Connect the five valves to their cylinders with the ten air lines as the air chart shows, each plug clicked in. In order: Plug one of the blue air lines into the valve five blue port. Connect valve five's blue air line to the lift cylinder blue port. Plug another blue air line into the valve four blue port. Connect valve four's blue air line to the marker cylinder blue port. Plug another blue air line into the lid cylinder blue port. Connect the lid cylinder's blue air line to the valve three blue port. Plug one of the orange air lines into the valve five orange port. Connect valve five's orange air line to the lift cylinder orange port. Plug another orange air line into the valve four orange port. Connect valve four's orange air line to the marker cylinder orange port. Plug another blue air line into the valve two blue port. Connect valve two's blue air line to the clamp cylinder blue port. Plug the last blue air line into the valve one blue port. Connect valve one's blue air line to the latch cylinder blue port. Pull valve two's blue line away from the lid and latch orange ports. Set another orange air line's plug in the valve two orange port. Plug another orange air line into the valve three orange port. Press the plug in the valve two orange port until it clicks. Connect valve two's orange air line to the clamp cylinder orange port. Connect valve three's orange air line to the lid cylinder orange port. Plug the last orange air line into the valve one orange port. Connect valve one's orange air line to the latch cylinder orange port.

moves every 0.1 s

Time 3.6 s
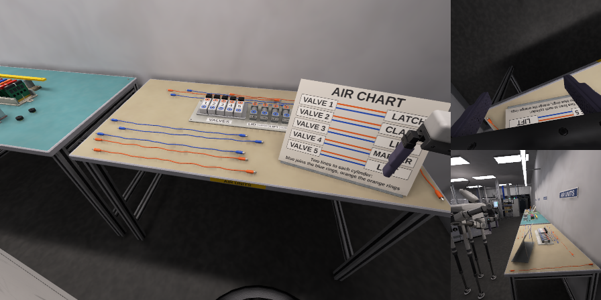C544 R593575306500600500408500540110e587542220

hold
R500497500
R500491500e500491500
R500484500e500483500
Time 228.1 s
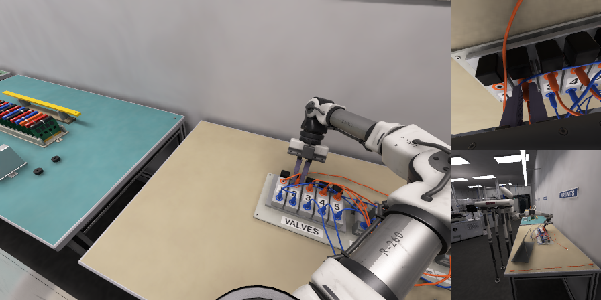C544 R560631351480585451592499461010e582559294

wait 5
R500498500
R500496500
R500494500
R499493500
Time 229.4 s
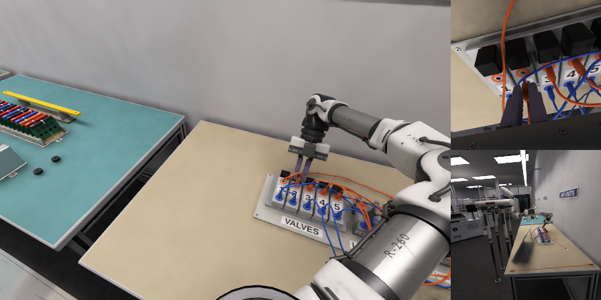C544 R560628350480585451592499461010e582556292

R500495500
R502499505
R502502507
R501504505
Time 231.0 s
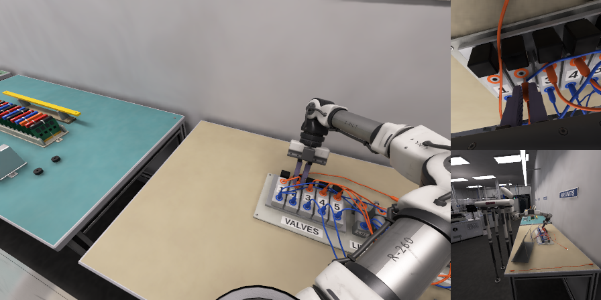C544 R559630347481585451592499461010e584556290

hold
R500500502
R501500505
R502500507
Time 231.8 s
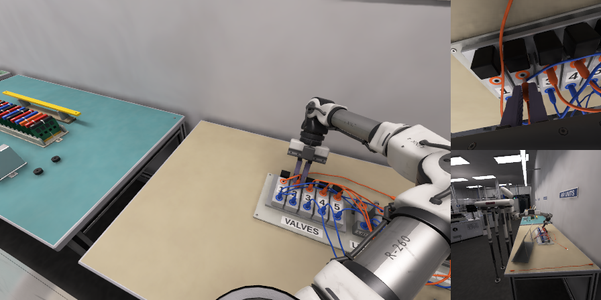C544 R560630349480585450592499461010e583557292

R502500505
R502499505
R501498504
R501498503
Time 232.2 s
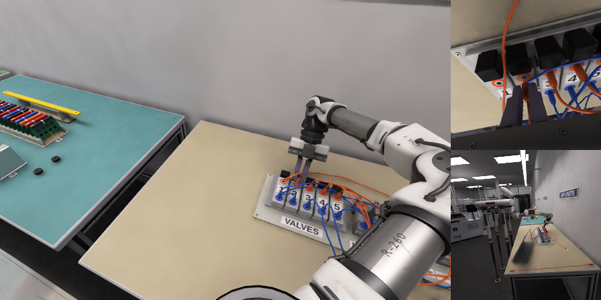C544 R560630351480585450592499461010e582558293

hold
hold
hold
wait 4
R500502500
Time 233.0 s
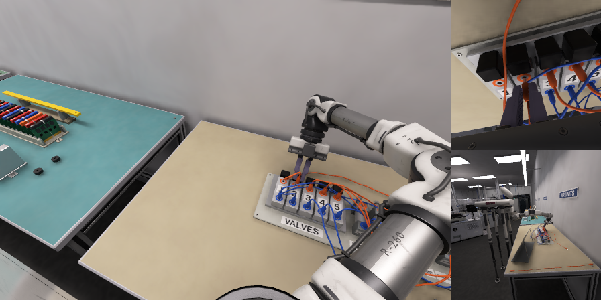C544 R560630351480585451592499461010e582558293

R500504500
R500506500
R500507500
R500510500
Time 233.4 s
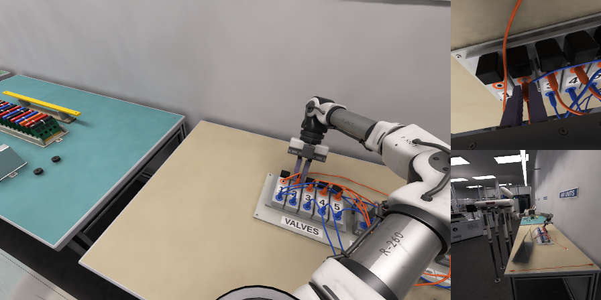C544 R560631352480585450592499461010e582559294

R500512500
R500512500
R500512500
R500509500
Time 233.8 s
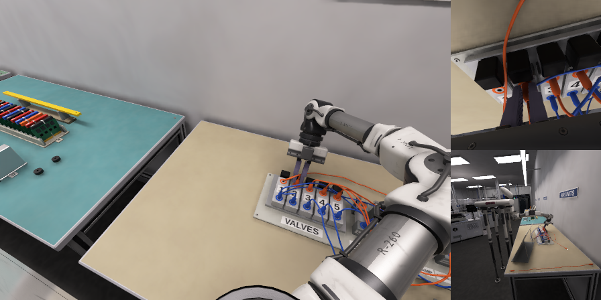C544 R560633352480584450592499461010e582560295

R500509500501500500500
hold
hold
R500503500
R500499500
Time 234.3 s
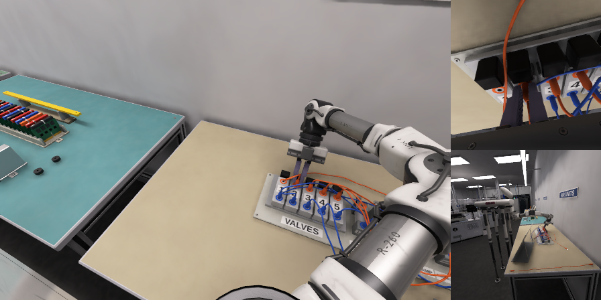C544 R560633352480584450592499462010e582560295

R500498500
hold
hold
R500499500500500500511
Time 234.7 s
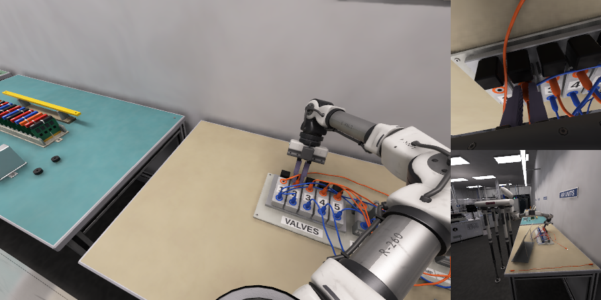C544 R560633351480585451592499461010e582560293

hold
R500500500
hold
hold
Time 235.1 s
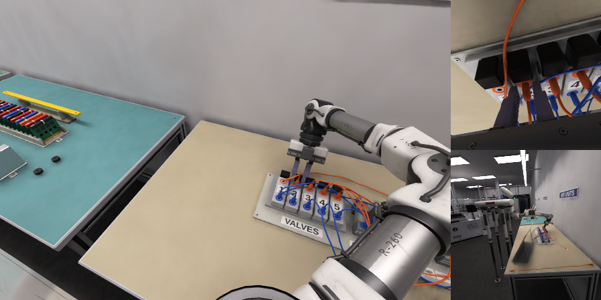C544 R560633351480585451592499461021e582560294

R501498501
R502488504502500499500
R504475508504500498500
R509459513508500496500
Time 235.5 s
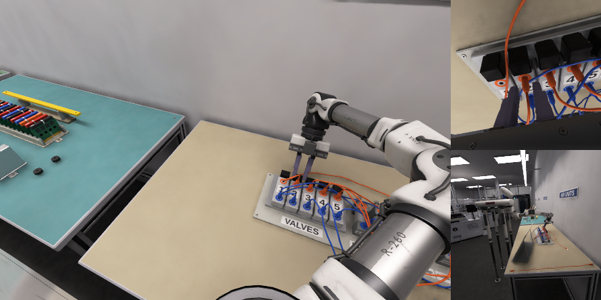C544 R561626354482587454592499461021e582557293

R516448516513501495500
R528448514517507492500
R538457510520515490500e510474462
R544474503520525488500e519492455
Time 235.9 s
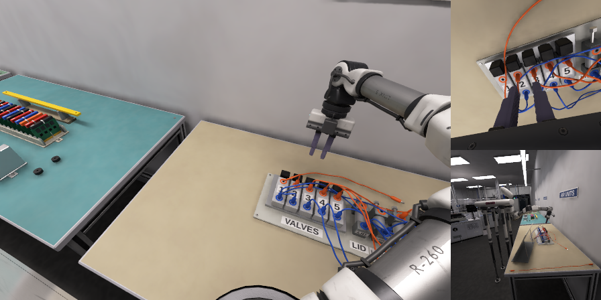C544 R573607359488597478586499449021e583545284

R546489498519532487500e524510453
R544503494516537485500e521514457
R541510493514538484500e515511463
R537516492511538482500e508502473
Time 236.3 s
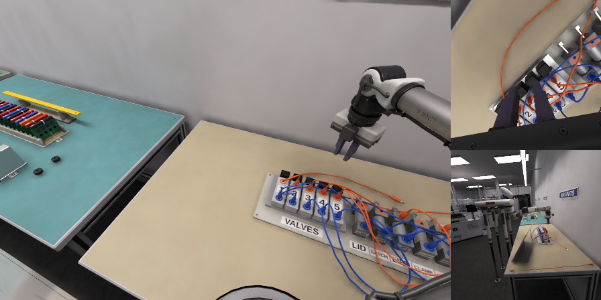C544 R591608356505600502550499413021e591548266

R535520491509538481500e506506482
R532522491506538480500e503505495
R529525490504538479500
R525525491500537478500
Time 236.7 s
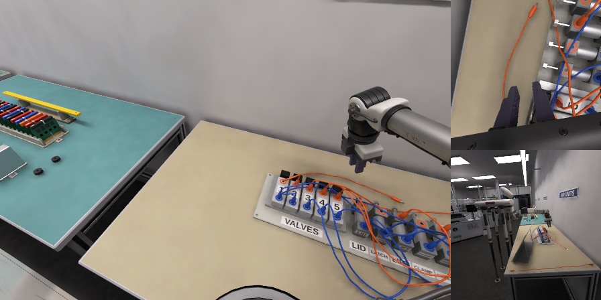C544 R603618353534594499499499400021e592550263

R523525491498537478500
R520525493495538479500
R517525494493538480500
R512524495490537481500
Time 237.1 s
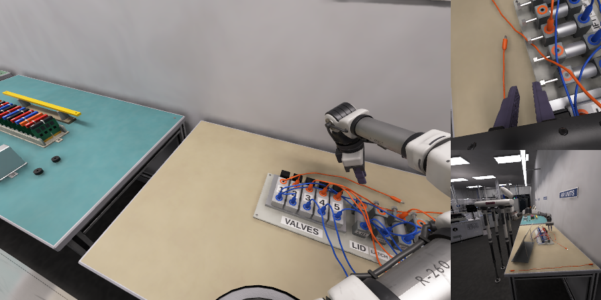C544 R611628350552580470449500414021e588552279

R508522496488535482500e477527558
R504518498488527486500e478528549
R501513500491518491500
R500507500495509496500
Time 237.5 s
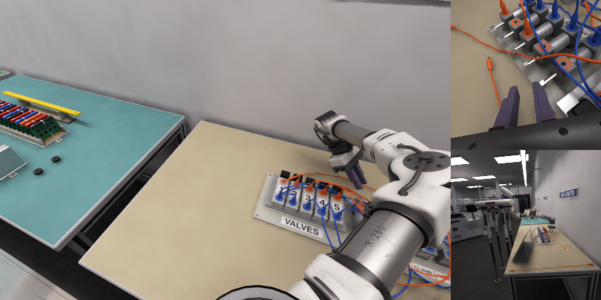C544 R613634349549565442423500436021e580563298

R500502500498504498500
R500500500
hold
hold
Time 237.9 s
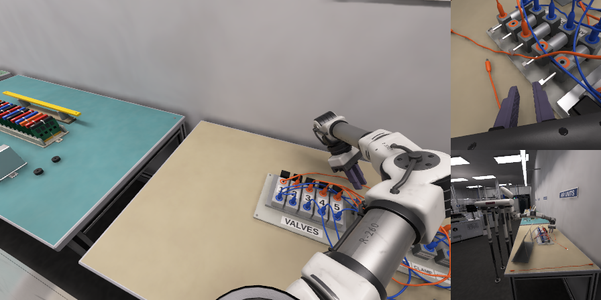C544 R613635349549564440422501437021e579565300

R500487501502499502500
R502472503504499503500
R508456506508498507500
R516452509511496510500
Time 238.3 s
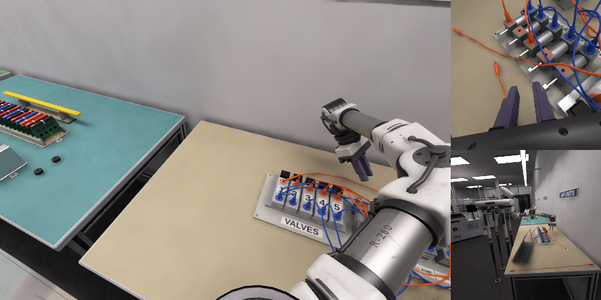C544 R614625350547569445423500436021e580559296

R535457505509492508500
R551471498504490504500
R559496488496491496500
R558517481491493490500
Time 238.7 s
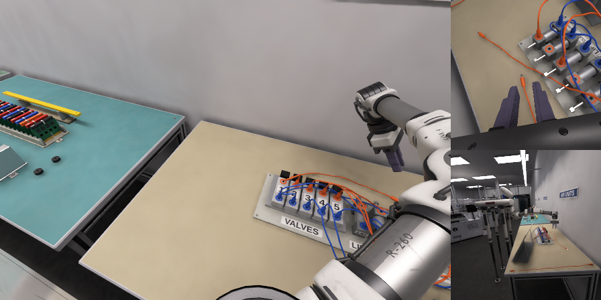C544 R634614349550573453432500427021e582553290

R547538480487496485500
R534547483486498484500
R516546492489499487500
R504537498493499492500
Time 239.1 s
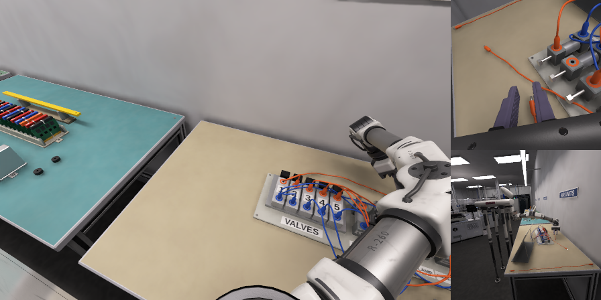C544 R646629343562556445434500425021e583565295

R498521501
R498509501499500498500
hold
hold
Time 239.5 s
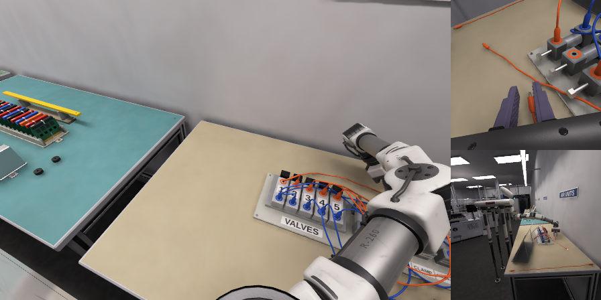C544 R645634344564552444434500425021e582569297

hold
R502509498
R503518498
R500526500
R496526504
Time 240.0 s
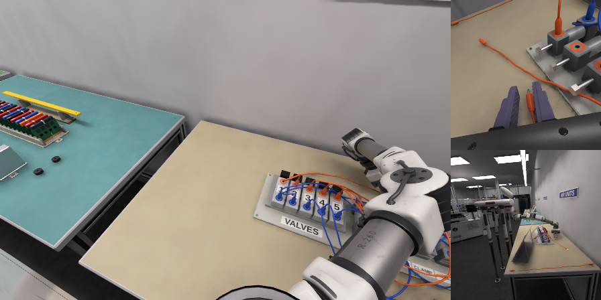C544 R646640343564552444434500425021e581573298

R496520503
R498510501
R500503500
hold
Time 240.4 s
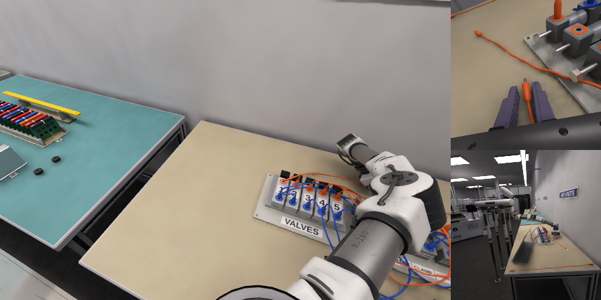C544 R645645344564552444434500425021e580577300

hold
R500502500500500501479
hold
hold
hold
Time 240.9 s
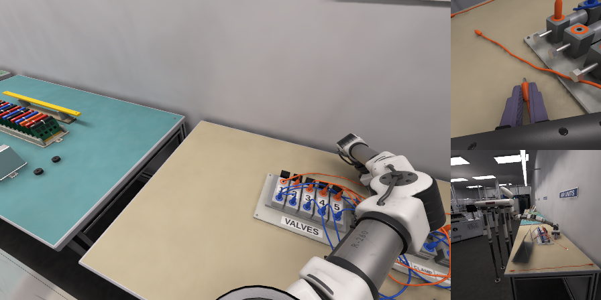C544 R645645344564552444434500425010e580577300

hold
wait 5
R500495500500498500500
R500484499501495500500
R502469501502488502500
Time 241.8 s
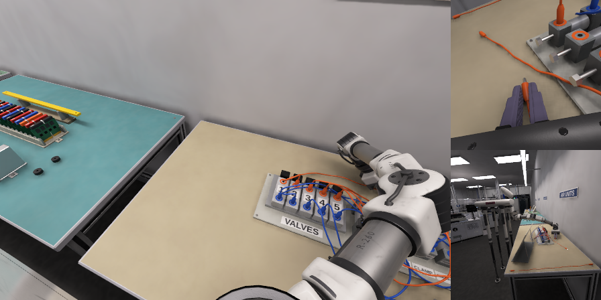C544 R645642344567553447438501422010e581574298

R503457503503479505500
R503454506503470508500e520450446
R504456507503464509500e522462433
R505462507503462510500e519473430
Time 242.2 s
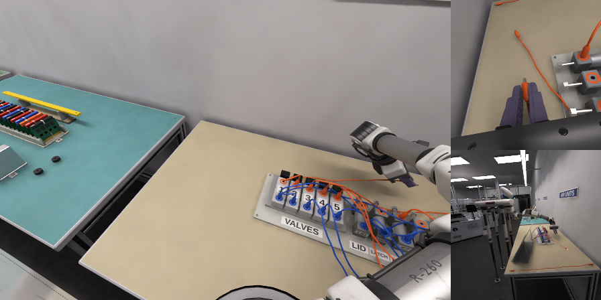C544 R646624346576562480475499403010e589556278

R505467506502461511500e514480432
R503473503501462513500e511490435
R503477499499465514500e507495443
R502482494497469514500
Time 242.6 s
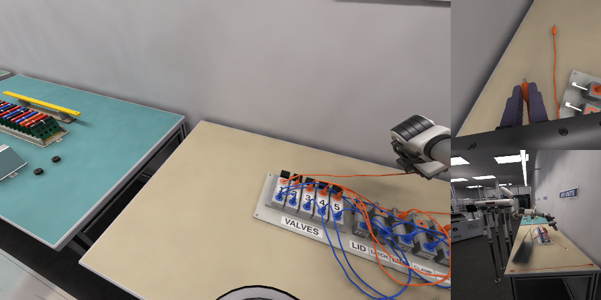C544 R648614347564575516525499403010e594550253

R501486492496472514500
R499488490495475514500
R499489488493476514500
R498491486491477514500
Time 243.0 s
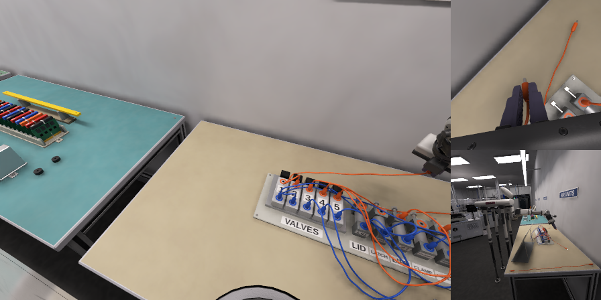C544 R647609343540587527557500418010e594550242

R497492483488476515500
R496494479485475515500
R494495476481473516500
R493499473477472516500
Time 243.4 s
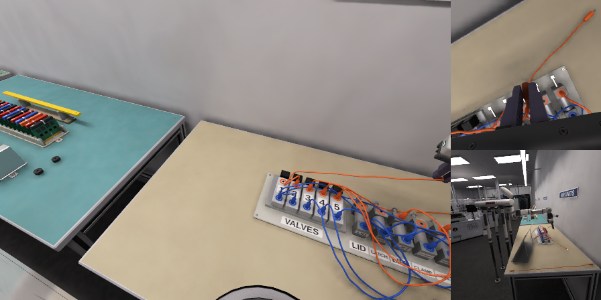C544 R645607334512598516582500443010e595553244

R492502471474472515500
R492510471471473513500
R492516472469475511500
R493526475468479508500
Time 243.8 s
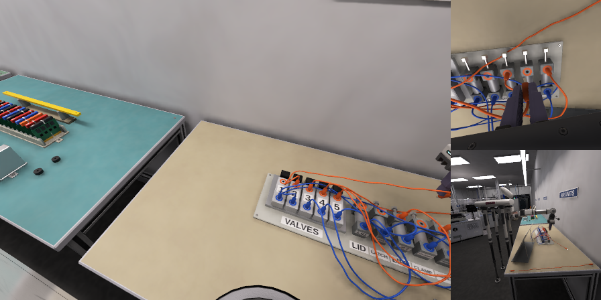C544 R642611323494597478597500476010e594555259

R495535480469485506500
R497539487474491504500
R499535494482496502500
R500525498490499500500
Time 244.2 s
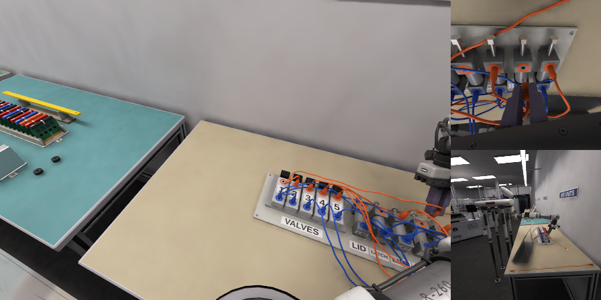C544 R640625318493586449599500487010e592564274

hold
R500503500
hold
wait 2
R500501500
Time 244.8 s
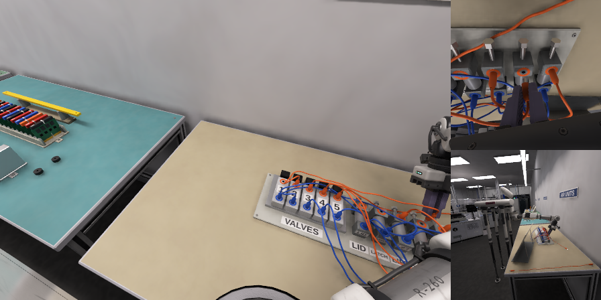C544 R640627318493585447599500487010e592566276

R500504499
R500508499
R500510500
R500509500
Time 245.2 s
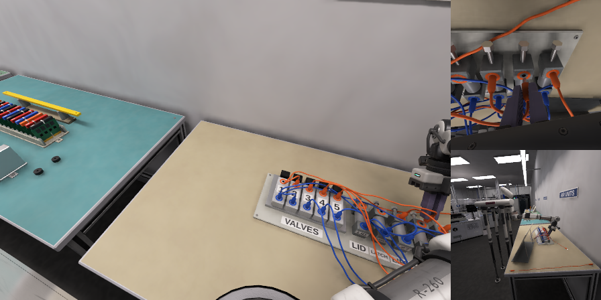C544 R640629318493585447599500486010e592567276

R500508500
R500508500
R500510500
R500512500500500500500
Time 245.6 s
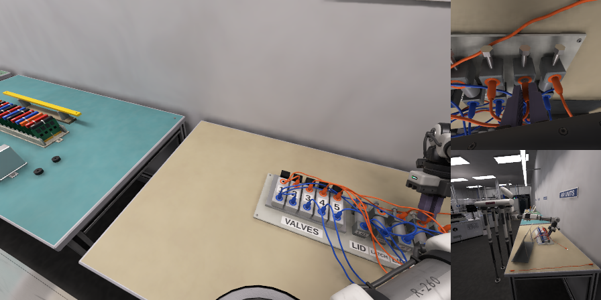C544 R640632318493585447599499486010e593569276

R500512500
R501512500
R501510500
hold
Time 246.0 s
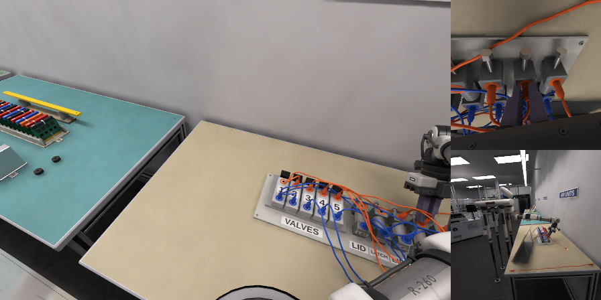C544 R640633318493584446599499486010e593570277

hold
R500504500
R500499500
hold
R501498500
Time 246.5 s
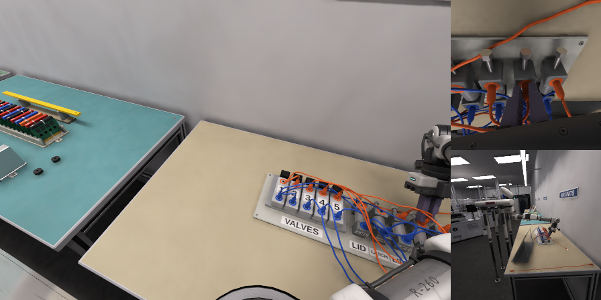C544 R640633318493584447599500486010e592569276

hold
hold
R500499501500500500511
R500500501
hold
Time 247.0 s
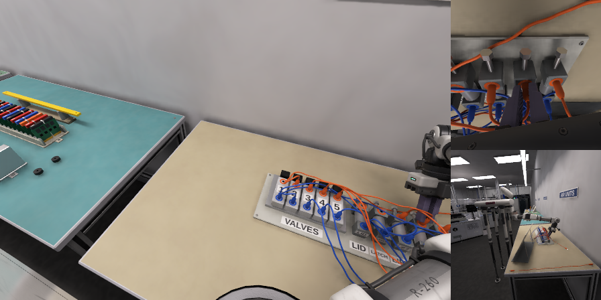C544 R640633318493585447599500486017e592569276

hold
hold
R501499500
R501489504503500499500
R501476509506501499500
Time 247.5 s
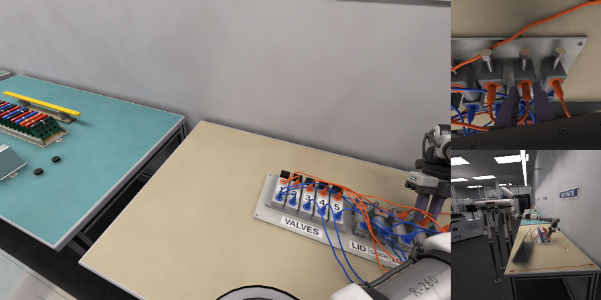C544 R640632319493585448599500486021e592568276

R503460517512508497500
R506451524517516496500
R511448530522525494500
R516452533523530492500
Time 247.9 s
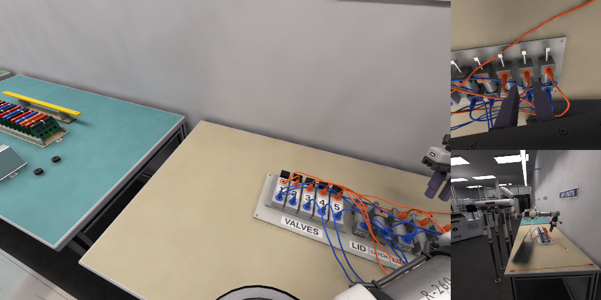C544 R643614327490595469594499467021e591560275

R522463532523533488500
R528473529521533486500
R535486522520533483500
R541496517518534481500
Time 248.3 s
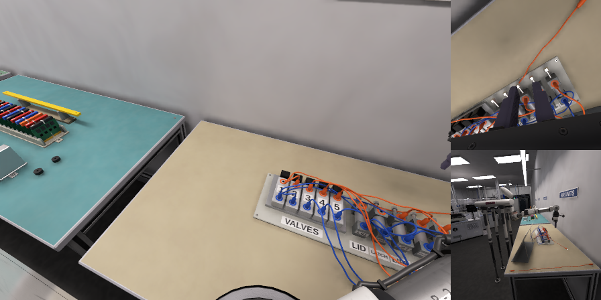C544 R653602339502600501570499428021e591555273

R548509510515534479500
R552518505513533477500
R554528499510531476500
R555534492508529476500
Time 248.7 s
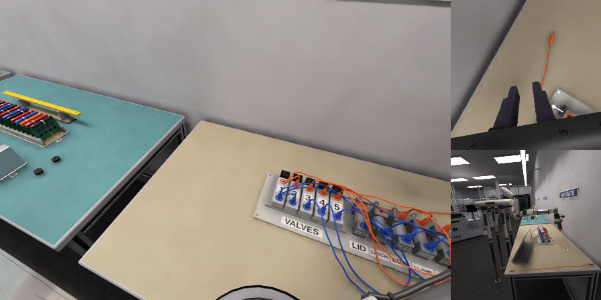C544 R673607341536593510530499405021e593557267

R553540488505526477500
R551543484502523479500
R547544482500518484500
R542543481499513488500
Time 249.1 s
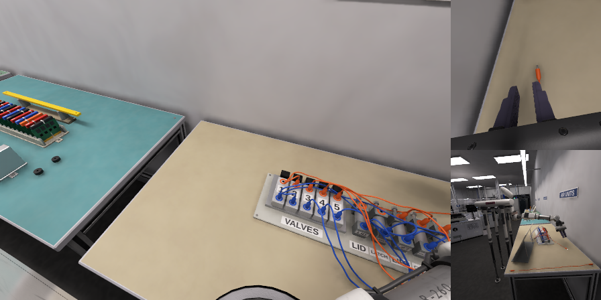C544 R692621337559581500500500400021e593568274

R531538483499507492500
R519531488499502495500
R509518493
hold
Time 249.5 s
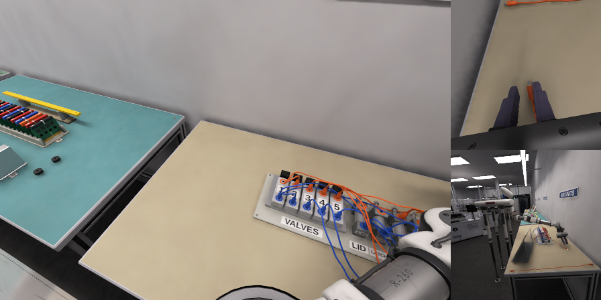C544 R703635331566575494492500400021e591580281

R501501499
hold
hold
R504507500500501498500
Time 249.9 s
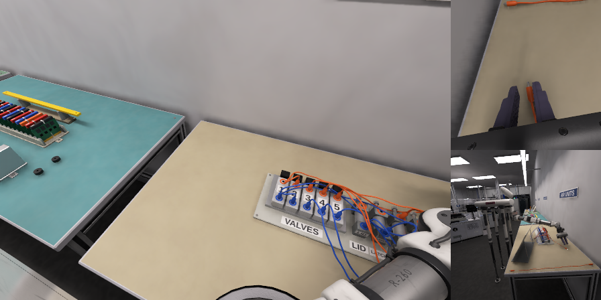C544 R703635331567574494492500400021e591580281

R507515499500501497500
R503526499499500497500
R498529499
R497522499500500499500
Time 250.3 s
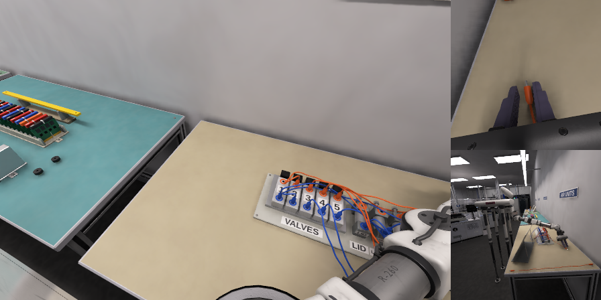C544 R704643330569572493491499400021e589586284

R498512500
hold
hold
R500502500500500500479
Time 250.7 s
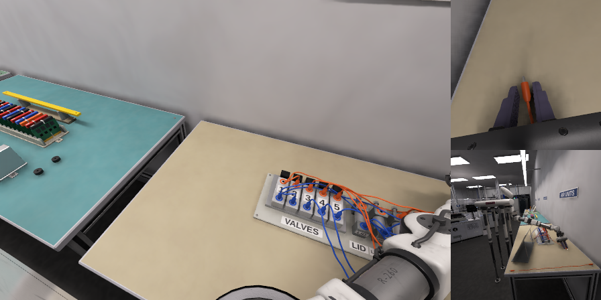C544 R704646330570572494491500400021e589587284

hold
hold
hold
hold
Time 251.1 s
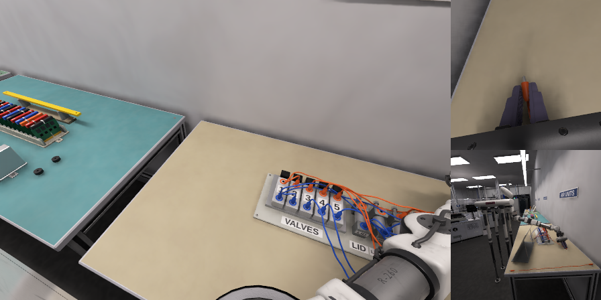C544 R704646330570571493491500400010e590587284

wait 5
R500500501
R499491501500500501500
R499478501500500502500
R497459501500500505500
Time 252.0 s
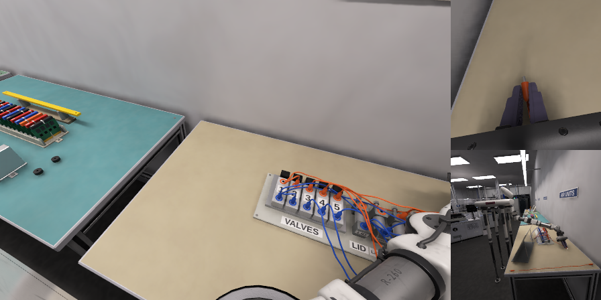C544 R703642330569572493491499400010e590585282

R492449503501499508500
R484445507501498510500
R475448509501495511500
R466453513500487513500
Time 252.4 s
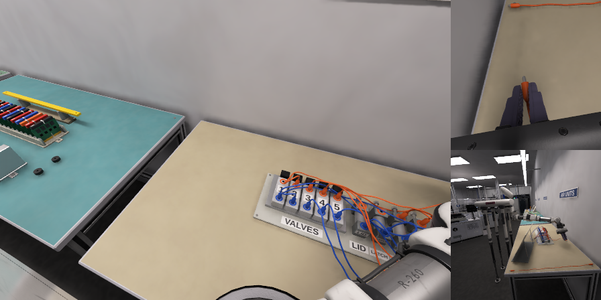C544 R698622333560580496494500400010e592571279

R458459513499479514500e505457464
R452466514498473514500e503463463
R447472513497470514500
R444478513496468514500
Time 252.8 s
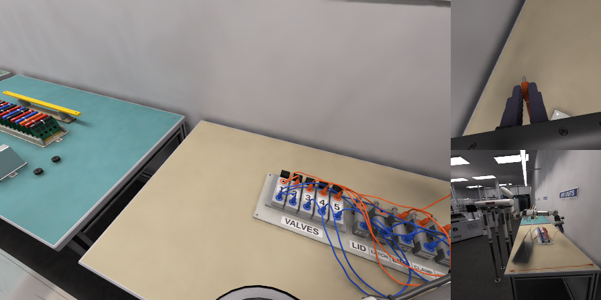C544 R680607338543590511527499404010e593556265

R443482512494467514500
R442486510492466514500
R441490508490465514500
R442494505488465512500
